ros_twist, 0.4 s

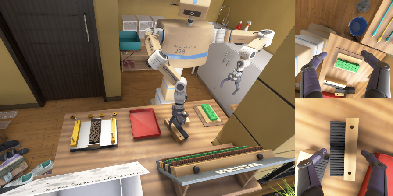R 523 -163 859, 30 3 -95, 27 -96 5, 91, tips 0 -54 146, 0 54 147. L 336 299 986, 0 0 -100, 92 39 0, 90, tips 0 54 146, 0 -53 146. Base. Camera 1092 -562 1689, -71 21 -68, 20 98 8

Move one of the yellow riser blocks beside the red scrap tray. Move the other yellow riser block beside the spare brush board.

right_twist: {linear: {x: 0.000, y: -0.001, z: 0.017}, angular: {x: 0.00, y: 0.00, z: 0.00}}
right_gripper: {position: 0.090}
right_thumb: {thumb_x: 0.000, thumb_y: 0.000, thumb_z: 0.000}
right_index: {index_x: 0.000, index_y: 0.000, index_z: 0.000}
left_twist: {linear: {x: 0.000, y: 0.000, z: 0.000}, angular: {x: 0.00, y: 0.00, z: 0.00}}
left_gripper: {position: 0.091}
left_thumb: {thumb_x: 0.000, thumb_y: 0.000, thumb_z: 0.000}
left_index: {index_x: 0.000, index_y: 0.000, index_z: 0.000}
cmd_vel: {linear: {x: 0.000, y: 0.000}, angular: {z: 0.000}}
